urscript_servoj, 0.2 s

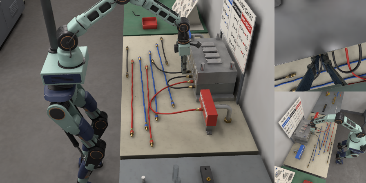R joints -12 51 -16 75 15 52 -6, 652 25 68, 7 -1 -100, 0 -100 1, 10. Torso joints 387. Base. Camera 384 -1483 1095, 0 79 -61, 100 -2 -3
servoj([-0.2153, 0.8932, -0.2846, 1.3023, 0.2605, 0.9150, -0.1124])
rq_move(237)
set_torso([0.387])
set_base([0.000, 0.000, 0.0000])

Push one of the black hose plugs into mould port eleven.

servoj([-0.2071, 0.9146, -0.2831, 1.2542, 0.2639, 0.9031, -0.1112])
rq_move(255)
